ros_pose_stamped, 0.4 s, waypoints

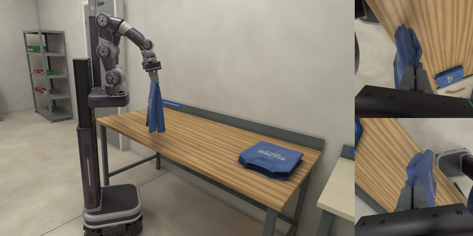R 298 -267 431, 22 -7 -97, -97 7 -22, 8. L 310 -63 432, 20 -19 -96, 98 -5 22, 8. Base. Camera 40 -1592 617, 28 92 -29, 96 -28 4
right_pose: {position: {x: 0.2983, y: -0.2672, z: 0.4312}, orientation: {x: -0.676, y: 0.728, z: -0.099, w: 0.057}}
right_gripper: {position: 0.0081}
left_pose: {position: {x: 0.3101, y: -0.0631, z: 0.4317}, orientation: {x: 0.724, y: 0.675, z: 0.009, w: 0.140}}
left_gripper: {position: 0.0082}
base: {forward: 0.0000, left: 0.0000, turn_left: 0.000}

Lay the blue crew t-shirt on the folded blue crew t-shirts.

right_pose: {position: {x: 0.2982, y: -0.2817, z: 0.4312}, orientation: {x: -0.700, y: 0.705, z: -0.107, w: 0.049}}
right_gripper: {position: 0.0080}
left_pose: {position: {x: 0.2980, y: -0.0763, z: 0.4317}, orientation: {x: 0.703, y: 0.698, z: -0.006, w: 0.138}}
left_gripper: {position: 0.0075}
base: {forward: -0.0004, left: 0.0004, turn_left: -0.001}
